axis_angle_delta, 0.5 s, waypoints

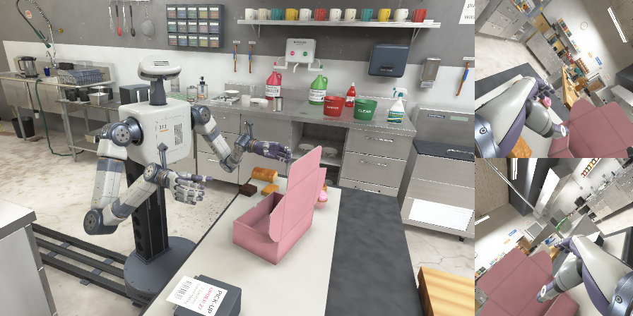R 572 -228 1067, 85 52 0, 51 -83 21, 96, tips 15 -12 123, 21 106 124, 4 106 125, -13 107 122, -28 104 102. L 569 205 1036, 78 -62 1, -62 -78 2, 77, tips 15 -1 124, 21 -93 125, 4 -93 125, -12 -94 122, -28 -95 107. Camera 1129 -775 1484, -57 72 -39, 77 63 3

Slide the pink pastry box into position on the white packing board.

right position: 0.8 -0.3 -1.4; rotation: -0.64 0.40 0.66 23.1
left position: 2.4 -6.4 -0.7; rotation: 0.78 0.33 -0.54 22.6; gripper: 4.6; thumb: 0.0 -1.5 0.0; index: 0.0 1.3 0.0; middle: 0.0 1.3 0.0; ring: 0.0 1.7 0.0; little: 0.0 1.6 0.2
